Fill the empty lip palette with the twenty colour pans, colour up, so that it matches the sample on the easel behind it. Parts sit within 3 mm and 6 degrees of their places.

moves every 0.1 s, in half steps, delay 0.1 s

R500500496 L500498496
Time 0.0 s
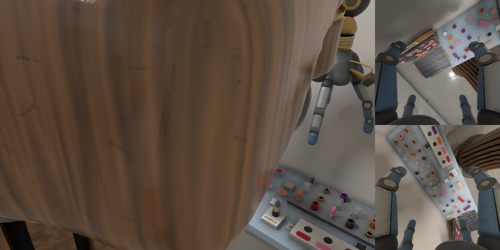C531 R584601427500600500410500544195t500390679i609500679m500609679r391500679e483542443 L501596507500600500589500455195t500610679i610500679m500390679r390500679e396525502

Rt500509504i495500502m500495502r505500502
Rt500544512i477502509m500477509r523501509
Rt500583508i450504512m499450512r550502512
Rt500608487i440505509m499440510r560503509
Rt500592472i445503503m499444503r556503503
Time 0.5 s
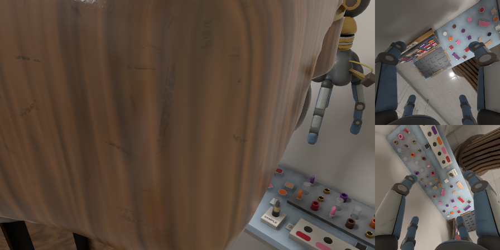C531 R584601427500600500410500544136t500434691i589502687m500589687r411501687e482542443 L501596507500600500589500455195t500610679i610500679m500390679r390500679e396525502

Rt500553475i467502499m500467499r533502499
Rt500520487i491501500m500488499r509501500
Rt500506495i498500499m500498498r501500499
Rt500495503i494498490m500491490r506499490
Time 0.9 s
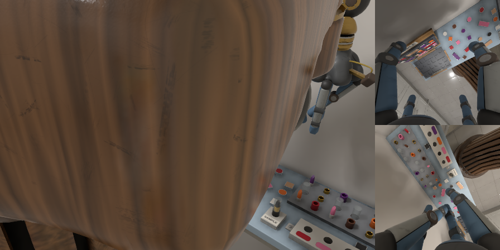C531 R584601427500600500410500544000t500523664i538505691m499537691r462504691e482542443 L501596507500600500589500455195t500610679i610500679m500390679r390500679e396525502

Rt500489508i490496469m501491468r510497469
Rt500483511i497495448m501495449r503497448
Rt500480512i505497454m501505453r495497454
Rt500477514i505498474m501498468r491499473
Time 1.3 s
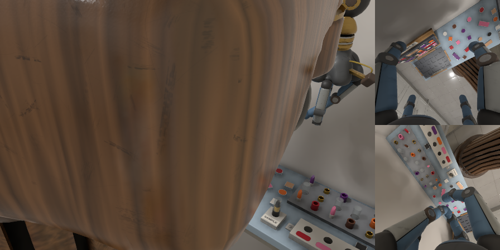C531 R584601427500600500410500544000t500523664i525502660m499535669r475501660e483542443 L501596507500600500589500455195t500610679i610500679m500390679r390500679e396525502

Rt500490505i506500495m500505489r494500495
Rt500497502i504500497m500503496r497500497
Rm500499498
Rt500486505m500493502
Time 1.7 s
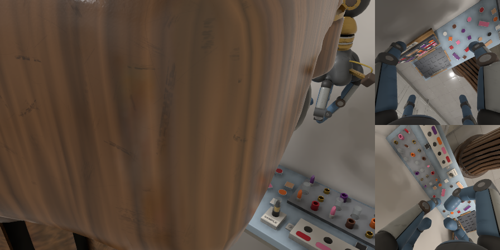C531 R584601427500600500410500544014t500500678i533500635m500534634r466500635e483542443 L501596507500600500589500455195t500610679i610500679m500390679r390500679e396525502

hold
Rt500486505m500493502
Rt500485504m500493502
Rt500485503m500493502
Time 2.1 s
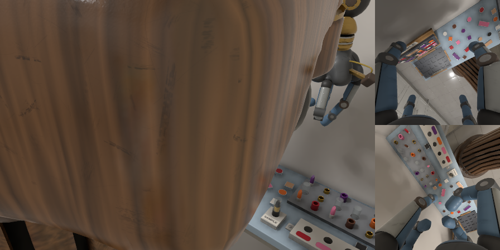C531 R584601427500600500410500544021t500486683i535500632m500527636r466500632e483542443 L501596507500600500589500455195t500610679i610500679m500390679r390500679e396525502

Rt500485503m500493502
Rt500486502m500493501
Rt500492500m500493501
Rt500497499m500493501
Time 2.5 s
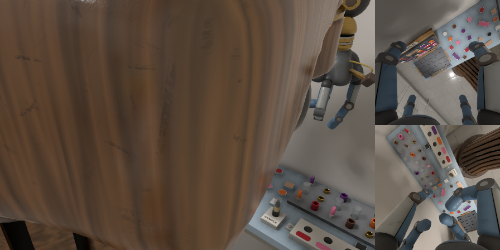C531 R584601427500600500410500544032t500468688i535500632m500519639r466500632e483542443 L501596507500600500589500455195t500610679i610500679m500390679r390500679e396525502

Rt500503498m500493501
Rt500506497m500492500
Rt500506497m500492500
Rt500506497m500492500
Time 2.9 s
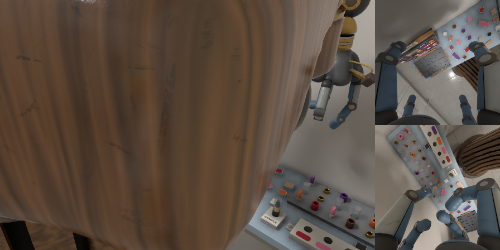C531 R584601427500600500410500544023t500467685i535500632m500510640r466500632e483542443 L501596507500600500589500455195t500610679i610500679m500390679r390500679e396525502

Rt500506496m500492500
Rt500506496m500494501
R503498494t500505496m500497503
Rt500505496m500500505
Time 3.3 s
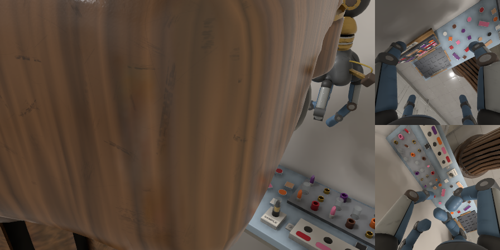C531 R584601427500600500410500544006t500476681i535500632m500501641r466500632e483542443 L501596507500600500589500455195t500610679i610500679m500390679r390500679e396525502

Rm500501505
Rm500501505
Rm500501505
Rt500499501m500502505
Rm500502505 B501505500
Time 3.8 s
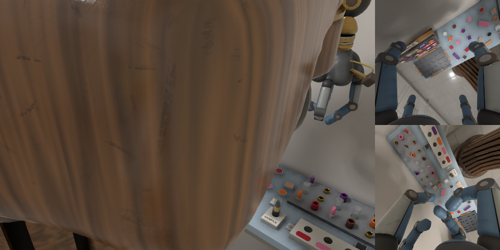C531 R584601427500600500410500544001t500481677i535500632m500502648r466500632e483542443 L501596507500600500589500455195t500610679i610500679m500390679r390500679e396525502

Rm500502505 B503512500
Rm500502505 B504521500
Rm500502505 B506529500
Rm500502505 B508536500
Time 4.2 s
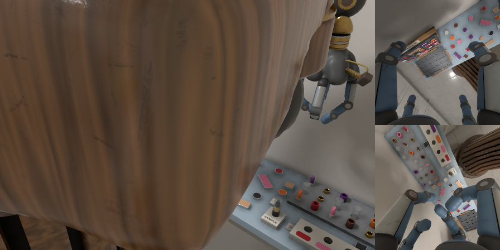C531 R581601429500600500410500544005t500480678i535500632m500504655r466500632e479542447 L498596510500600500589500455195t500610679i610500679m500390679r390500679e392525505

Rm500502505 B509541500
Rm500503505 B510547500
Rm500503505 B511551500
Rm500503505 B511554500
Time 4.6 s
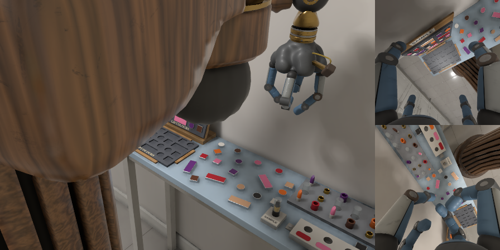C531 R566601441500600500410500544008t500480678i535500632m500507661r466500632e464542458 L482596522500600500589500455195t500610679i610500679m500390679r390500679e378525516

Rm500503505 B511556500
Rm500504505 B512558500
Rm500504505 B512558500
Rm500504505 B512556500
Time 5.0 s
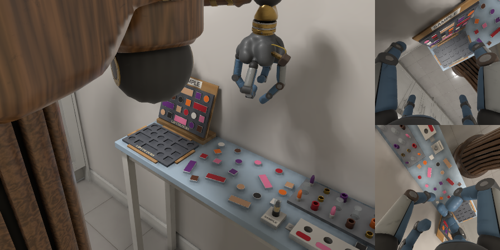C531 R546601457500600500410500544012t500480678i535500632m500511668r466500632e444542474 L462596538500600500589500455195t500610679i610500679m500390679r390500679e358525532

Rm500504505 B511553500
Rm500504504 B511550500
Rm500504504 B510546500
Rm500505504 B508540500
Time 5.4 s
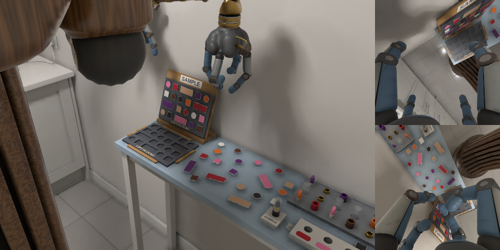C531 R526601473500600500410500544017t500480678i535500632m500517674r466500632e425542490 L443596553500600499589499455195t500610679i610500679m500390679r390500679e339525548

Rm500505504 L502498496 B507533500
B506527500
B504519500
B502511500
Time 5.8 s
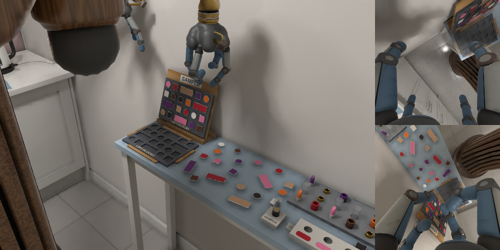C531 R514600483500600500410500544023t500480678i535500632m500522678r466500632e413542500 L430596563500600499589499455195t500610679i610500679m500390679r390500679e327525558

hold
hold
hold
hold
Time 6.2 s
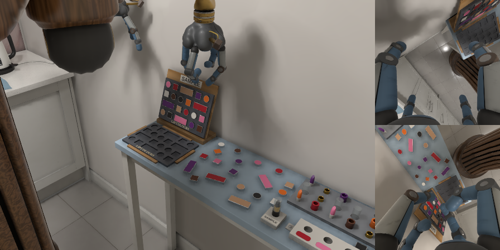C531 R512601484500600500410500544023t500480678i535500632m500522679r466500632e411542501 L428596565500600500589500455195t500610679i610500679m500390679r390500679e324524559

hold
hold
hold
hold
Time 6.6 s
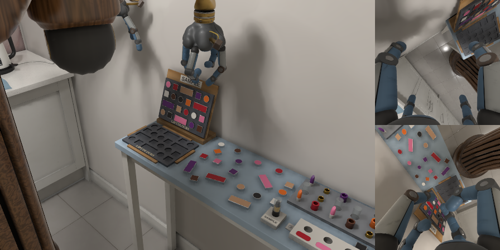C531 R512601484500600500410500544023t500480678i535500632m500522679r466500632e410542501 L428596565500600500589500455195t500610679i610500679m500390679r390500679e324525559

hold
Rr507500502
hold
Rr507500502
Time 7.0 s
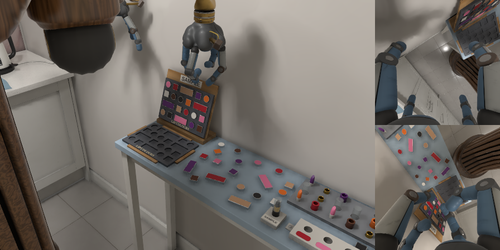C531 R512601484500600500410500544023t500480678i535500632m500522679r467500633e410542501 L428596565500600500589500455195t500610679i610500679m500390679r390500679e324525559

Rr507500502
Rr507500502
Rr507500502
Rr507500501
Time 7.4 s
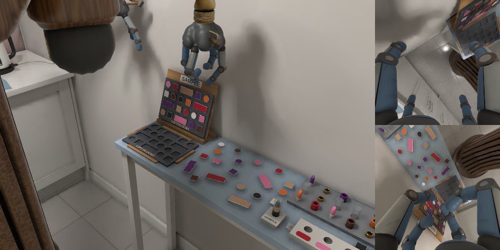C531 R512601484500600500410500544023t500480678i535500632m500522679r476500636e410542501 L428596565500600500589500455195t500610679i610500679m500390679r390500679e324525559

Rr507500501
Rr507500501
Rr507500501
Rr507500501
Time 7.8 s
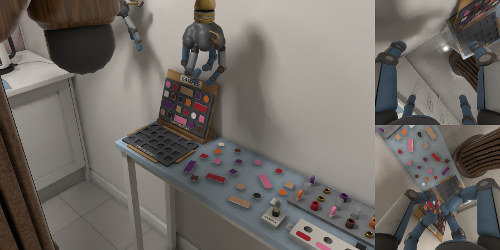C531 R512601484500600500410500544023t500480678i535500632m500522679r484500638e410542501 L428596565500600500589500455195t500610679i610500679m500390679r390500679e324525559

Rr508500500
Rr508500500 L500498498
R506504497r508500500 L498498498
R513512495502498500500r508500500 L496498500
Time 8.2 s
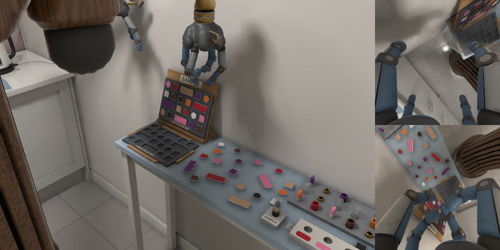C531 R512601484500600500410500544023t500480678i535500632m500522679r493500639e410542501 L428596565500600500589500455195t500610679i610500679m500390679r390500679e324525559

R523520493502494498500r508500499 L492498501
R535526490504492498500r508500499 L487498505
R550532488506488499500r508500499 L483498506
R564536483506486497500r508500499 L481498508
